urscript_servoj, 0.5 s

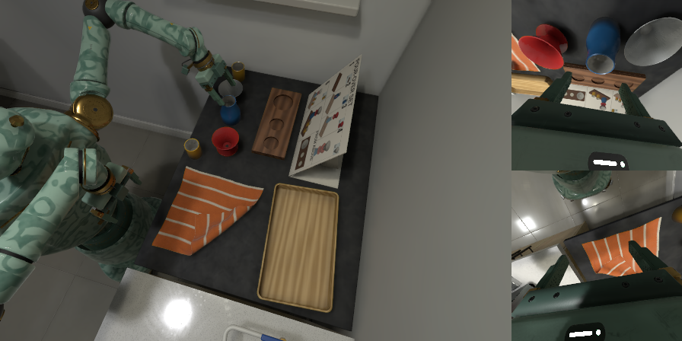R joints 145 4 -93 108 156 -95 128, 345 53 205, 0 0 -100, 0 100 0, 110. L joints 59 123 -49 116 127 -58 15, 421 543 156, 50 -1 -87, 0 100 -1, 87. Torso joints 180. Base. Camera 791 -39 925, -18 39 -90, 92 38 -2
servoj([2.5228, 0.0659, -1.6164, 1.8774, 2.7148, -1.6624, 2.2366]) # right
rq_move(0) # right
servoj([1.0292, 2.1456, -0.8495, 2.0173, 2.2221, -1.0060, 0.2579]) # left
rq_move(53) # left
set_torso([0.180])
set_base([0.000, 0.000, 0.0000])

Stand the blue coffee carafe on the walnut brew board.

servoj([2.5220, 0.0665, -1.6170, 1.8777, 2.7137, -1.6622, 2.2360]) # right
servoj([1.0292, 2.1043, -0.9730, 2.0391, 2.0945, -0.8731, 0.2319]) # left
